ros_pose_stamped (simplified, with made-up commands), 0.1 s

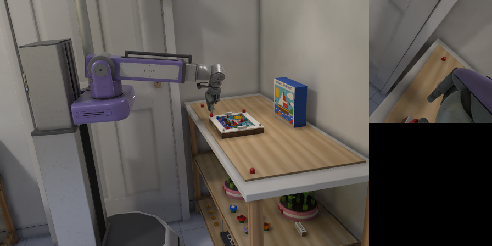R 522 148 70, 0 -2 -100, -14 99 -2, 14, tips 14 26 120, 15 72 123, 7 36 87, -9 32 79, -18 32 70. Base. Camera 384 -1516 582, 0 95 -33, 100 -3 -8
pose: {position: {x: 0.5217, y: 0.1480, z: 0.0703}, orientation: {x: -0.071, y: 0.997, z: -0.010, w: 0.000}}
gripper: {position: 0.0135}
thumb: {thumb_x: 0.0144, thumb_y: 0.0256, thumb_z: 0.1200}
index: {index_x: 0.0153, index_y: 0.0721, index_z: 0.1232}
middle: {middle_x: 0.0066, middle_y: 0.0362, middle_z: 0.0867}
ring: {ring_x: -0.0091, ring_y: 0.0315, ring_z: 0.0786}
little: {little_x: -0.0184, little_y: 0.0324, little_z: 0.0704}
base: {forward: 0.0000, left: 0.0000, turn_left: 0.000}

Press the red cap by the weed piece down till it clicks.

pose: {position: {x: 0.5212, y: 0.1487, z: 0.0663}, orientation: {x: -0.072, y: 0.997, z: -0.001, w: -0.001}}
gripper: {position: 0.0184}
thumb: {thumb_x: 0.0154, thumb_y: 0.0206, thumb_z: 0.1240}
index: {index_x: 0.0152, index_y: 0.0720, index_z: 0.1232}
middle: {middle_x: 0.0066, middle_y: 0.0363, middle_z: 0.0868}
ring: {ring_x: -0.0087, ring_y: 0.0310, ring_z: 0.0774}
little: {little_x: -0.0177, little_y: 0.0319, little_z: 0.0705}
base: {forward: -0.0001, left: 0.0002, turn_left: 0.000}
